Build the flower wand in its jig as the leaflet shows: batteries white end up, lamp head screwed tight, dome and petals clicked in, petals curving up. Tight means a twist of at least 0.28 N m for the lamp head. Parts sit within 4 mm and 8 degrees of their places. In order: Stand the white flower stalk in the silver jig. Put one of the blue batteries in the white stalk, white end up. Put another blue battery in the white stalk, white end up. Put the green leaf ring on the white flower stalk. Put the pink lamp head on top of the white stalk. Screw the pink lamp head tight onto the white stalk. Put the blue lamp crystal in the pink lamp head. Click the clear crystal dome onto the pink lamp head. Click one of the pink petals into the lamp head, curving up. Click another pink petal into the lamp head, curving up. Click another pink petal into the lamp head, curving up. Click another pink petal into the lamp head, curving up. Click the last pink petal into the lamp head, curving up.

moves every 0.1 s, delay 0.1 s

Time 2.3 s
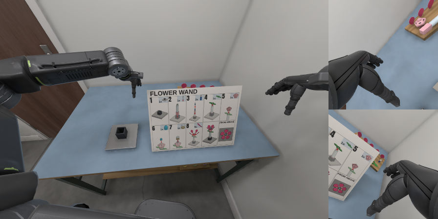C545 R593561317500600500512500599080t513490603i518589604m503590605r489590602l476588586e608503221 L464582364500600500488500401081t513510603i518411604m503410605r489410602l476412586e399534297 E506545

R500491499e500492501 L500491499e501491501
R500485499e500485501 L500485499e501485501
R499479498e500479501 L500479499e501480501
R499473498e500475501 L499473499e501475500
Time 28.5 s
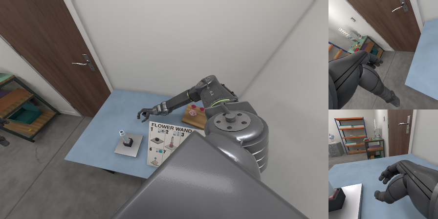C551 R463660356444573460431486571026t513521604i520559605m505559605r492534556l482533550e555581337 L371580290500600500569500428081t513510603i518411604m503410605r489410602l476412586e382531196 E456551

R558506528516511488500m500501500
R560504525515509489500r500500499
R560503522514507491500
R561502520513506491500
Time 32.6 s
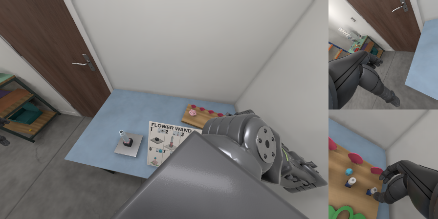C551 R619665351500600499561501579030t513518605i520561605m505561605r492534555l482533550e595595263 L371580290500600500569500428081t513510603i518411604m503410605r489410602l476412586e382532197 E456551

R500518496
R500517497t500503500i500498500m500497500
R500514498t500505500i500496500m500495500
R500510499t500505500i500496500m500494500
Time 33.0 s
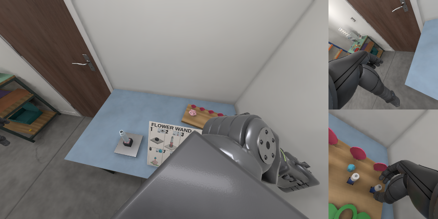C551 R619671350501600500562500579026t513520605i520559605m505558606r492534555l482533550e593598263 L371580290500600500569500428081t513510603i518411604m503410605r489410602l476412586e382532197 E456551

R500507499t500505500i500496500m500494500
R500504499t500504500i500496500m500494500
Rt500504500i500496500m500494500
Rt500504500i500495500m500494500
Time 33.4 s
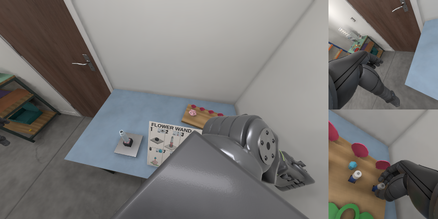C551 R619673350501600500562500578014t513526605i520554605m505551606r492534555l482533550e592599264 L371580290500600500569500428081t513510603i518411604m503410605r489410602l476412586e382532197 E456551

Rt500505500i500495500m500494500
Rt499500500i500495500m500499499
Ri500495500
Rt500500499i500495500
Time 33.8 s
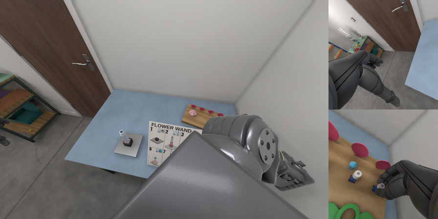C551 R619673350501600500562500579010t513526605i520549605m505549606r492534555l482533550e592599264 L371580290500600500569500428081t513510603i518411604m503410605r489410602l476412586e382532197 E456551

R500497499
R500492499t501508498i499499499m500497499l500500499
R501486499t501514497i499497498m500495498r500500498l500500498
R501483499t502517495i498495497m499493497l501500498
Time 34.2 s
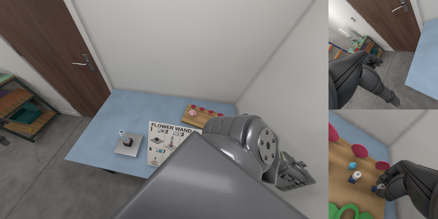C551 R619671350501600500562500579007t513528604i520548605m506548605r492534555l482533549e593598263 L371580290500600500569500428081t513510603i518411604m503410605r489410602l476412586e382532197 E456551

R500476499t501512497m499494498r500500497l501500498
R500467499t500509497i499495498m499495498l501501498e507488491
R492459501502502506500m500495498r500500498e502495488
R479455505505505516500i499494498r500500498l500500498e499499488
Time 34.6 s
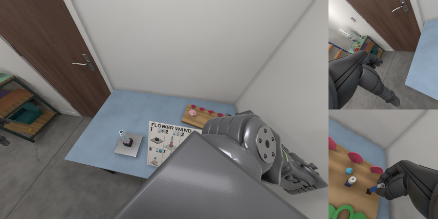C551 R618662351499600500562500578007t513529604i520548605m505548605r492534552l483534547e595595260 L371580290500600500569500428081t513510603i518411604m503410605r489410602l476412586e382532197 E456551

R463456509506506524500t500511497m500494497r500500498l500500498e498501491
R449459512505504527500t500512496i499494498m500493497r500500498e499501497
R440463513503499526500t500513496i499493498r500500498l500500498e493510503
R434466513500495523500r500501498e493512509
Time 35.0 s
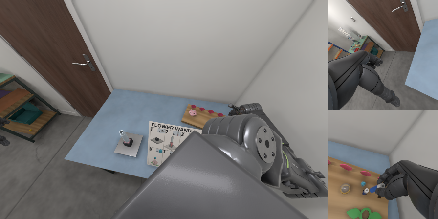C551 R603648355472596507564513575006t513529604i520547605m505548605r492533550l482534545e594596259 L371580290500600500569500428081t513510603i518411604m503410605r489410602l476412586e382532197 E456551

R430467512498491519500l500501498e496508515
R427469511496489515500e505497521
R426470509495487512500
R425472507494486510500r500501499
